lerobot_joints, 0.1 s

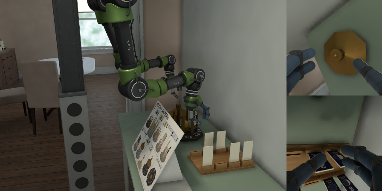R joints -14 1 96 -3 -110 6, 504 -138 180, 47 -1 -88, 87 16 46, 24, tips 0 -21 145, 12 20 146, -12 20 146. L joints 19 15 78 18 -100 22, 598 362 179, 48 13 -87, -60 -68 -43, 59, tips 0 39 145, 12 -38 146, -12 -38 146. Torso joints 816. Base. Camera -138 -1228 682, 28 92 -29, 95 -30 -2
{"right_j1.pos": -14.2, "right_j2.pos": 1.3, "right_j3.pos": 96.3, "right_j4.pos": -3.4, "right_j5.pos": -110.1, "right_j6.pos": 6.0, "right_grip.pos": 19, "right_thumb_x.pos": 0.0, "right_thumb_y.pos": -21.1, "right_thumb_z.pos": 145.4, "right_index_x.pos": 11.5, "right_index_y.pos": 19.6, "right_index_z.pos": 146.3, "right_middle_x.pos": -11.5, "right_middle_y.pos": 20.2, "right_middle_z.pos": 146.5, "left_j1.pos": 19.5, "left_j2.pos": 15.1, "left_j3.pos": 77.7, "left_j4.pos": 18.3, "left_j5.pos": -99.9, "left_j6.pos": 22.3, "left_grip.pos": 47, "left_thumb_x.pos": 0.0, "left_thumb_y.pos": 38.5, "left_thumb_z.pos": 145.1, "left_index_x.pos": 11.5, "left_index_y.pos": -37.9, "left_index_z.pos": 146.5, "left_middle_x.pos": -11.5, "left_middle_y.pos": -37.9, "left_middle_z.pos": 146.5, "t1.pos": 815.8, "forward.pos": 0.0, "left.pos": 0.0, "turn_left.pos": 0.0}

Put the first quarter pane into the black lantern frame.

{"right_j1.pos": -8.6, "right_j2.pos": -4.4, "right_j3.pos": 101.7, "right_j4.pos": -15.9, "right_j5.pos": -105.7, "right_j6.pos": -22.3, "right_grip.pos": 19, "right_thumb_x.pos": 0.0, "right_thumb_y.pos": -20.7, "right_thumb_z.pos": 145.3, "right_index_x.pos": 11.5, "right_index_y.pos": 19.7, "right_index_z.pos": 146.3, "right_middle_x.pos": -11.5, "right_middle_y.pos": 20.5, "right_middle_z.pos": 146.3, "left_j1.pos": 19.5, "left_j2.pos": 15.1, "left_j3.pos": 77.7, "left_j4.pos": 18.3, "left_j5.pos": -99.9, "left_j6.pos": 22.4, "left_grip.pos": 47, "left_thumb_x.pos": 0.0, "left_thumb_y.pos": 38.8, "left_thumb_z.pos": 145.2, "left_index_x.pos": 11.5, "left_index_y.pos": -38.4, "left_index_z.pos": 146.5, "left_middle_x.pos": -11.5, "left_middle_y.pos": -38.4, "left_middle_z.pos": 146.5, "t1.pos": 815.8, "forward.pos": 0.1, "left.pos": -0.2, "turn_left.pos": 0.0}
